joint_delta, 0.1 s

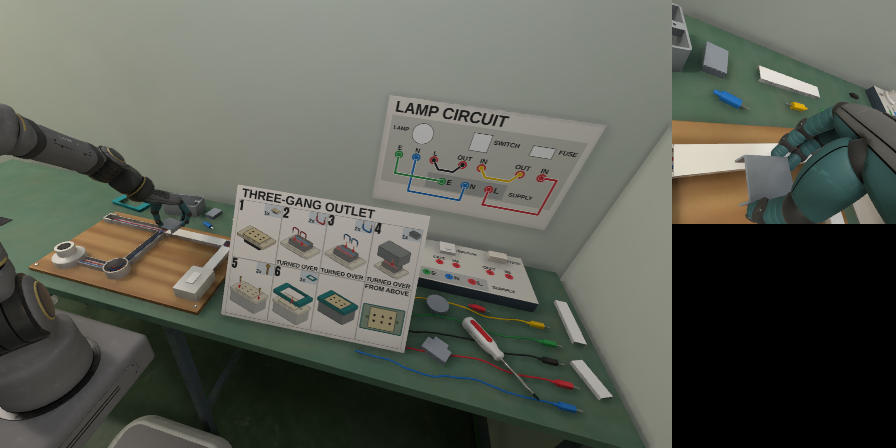R joints -53 9 -37 121 -39 41 90, 455 40 90, -3 4 -100, 70 -71 -4, 37, tips 12 12 104, 18 60 105, 3 61 106. Torso joints 493. Base. Camera -103 -515 600, 80 15 -58, 24 -97 8

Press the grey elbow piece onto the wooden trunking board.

R640516476483585401278485t501516498i500490498m501494498 B500500500
